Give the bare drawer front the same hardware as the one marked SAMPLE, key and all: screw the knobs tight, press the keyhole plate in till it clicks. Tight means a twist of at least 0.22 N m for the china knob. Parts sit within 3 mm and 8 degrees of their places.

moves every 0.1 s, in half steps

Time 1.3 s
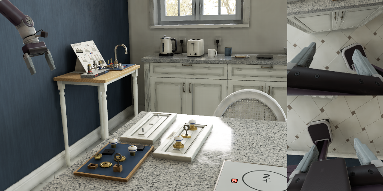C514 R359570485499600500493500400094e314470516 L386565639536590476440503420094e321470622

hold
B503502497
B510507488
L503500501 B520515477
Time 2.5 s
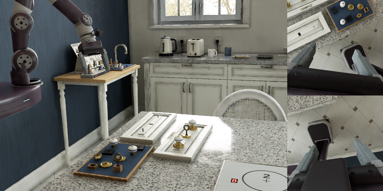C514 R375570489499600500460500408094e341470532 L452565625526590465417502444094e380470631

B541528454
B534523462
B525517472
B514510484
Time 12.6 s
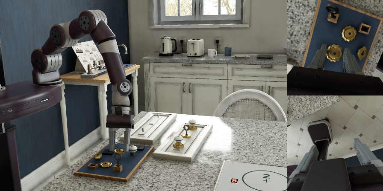C514 R380570488499600500451500413094e353471536 L473627553494594466402500519043e451511590

L501452511500498500500
L507440537501492502500
L517442565501486502500
L527462594500478500500
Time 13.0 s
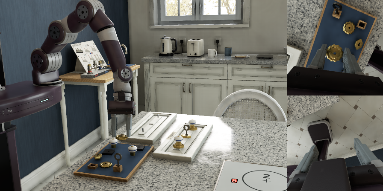C514 R380570488499600500451500413094e353471536 L476615562496594466401500511043e449501597

L532486614500472500500
L534498622501468502500
L533500624503466501500
L535500623502466499500
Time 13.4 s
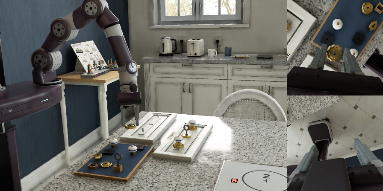C514 R380570489499600500451500413094e353471536 L484614588504594465401500487043e451498613

L533500624502466499500
L534500626502466499500
L532502623503468501500
L529518606503472501500
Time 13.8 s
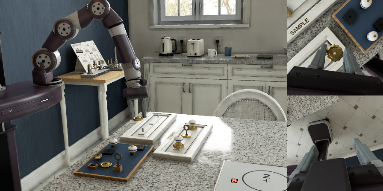C514 R380570489499600500451500413094e353471536 L491614611511594467406499466043e453498630

L523532587502476499500
L513540554502484499500
L504538522
L500524504
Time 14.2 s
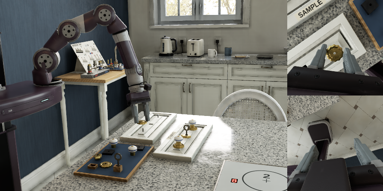C514 R380570489499600500451500413094e353471536 L494623623514594469410499456043e457505637

hold
hold
hold
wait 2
L502510499
